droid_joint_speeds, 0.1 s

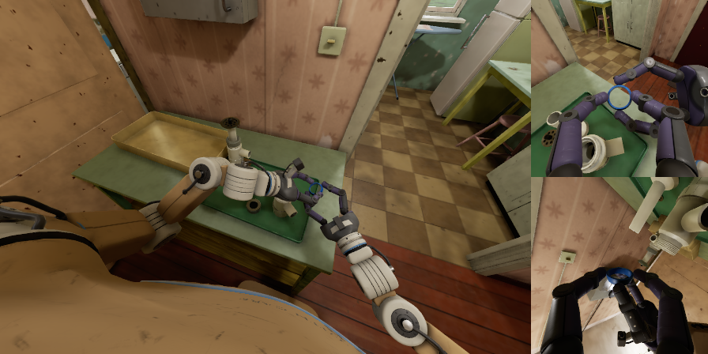R joints 16 26 -68 109 26 -13 -95, 422 -5 201, 77 64 -1, -58 69 -44, 39, tips 0 -28 146, 0 28 147. L joints 24 15 -30 120 -57 -50 150, 420 6 212, 56 -66 -50, -76 -65 0, 32, tips 0 25 146, 0 -24 146. Torso joints 560. Base. Head 21 50. Camera 89 28 625, 60 23 -77, 36 -93 0

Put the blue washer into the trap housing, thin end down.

[0.00, 0.00, 0.00, 0.00, 0.00, 0.00, 0.00, 0.83, 0.000, -0.022, -0.009, 0.000, -0.024, -0.008, 0.00, 0.00, 0.00, 0.00, 0.00, 0.00, 0.00, 0.86, 0.000, 0.000, 0.000, 0.000, 0.000, 0.000, 0.000, 0.000, 0.000, 0.00, 0.00, 0.00]
